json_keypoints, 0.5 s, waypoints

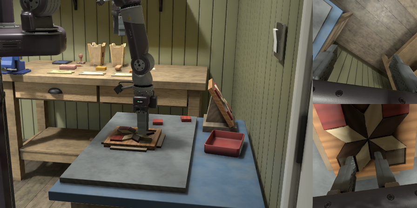R 360 -392 64, 1 0 -100, 46 89 0, 35. L 405 136 343, 0 1 -100, 0 100 1, 94. Base. Camera 14 -1547 488, 31 91 -27, 95 -32 1
{"right": {"points": [359.5, -392.0, 184.5, 347.8, -416.8, 64.4, 373.0, -367.7, 64.6]}, "left": {"points": [404.9, 135.6, 462.7, 404.7, 193.3, 343.0, 404.6, 79.3, 342.3]}, "base": [0.0, 0.0, 0.000]}

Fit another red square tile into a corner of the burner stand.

{"right": {"points": [414.6, -307.7, 194.5, 400.5, -336.8, 74.6, 429.7, -279.6, 74.5]}, "left": {"points": [404.7, 136.0, 462.7, 404.7, 193.2, 342.7, 404.7, 79.2, 342.6]}, "base": [0.1, 0.2, 0.000]}
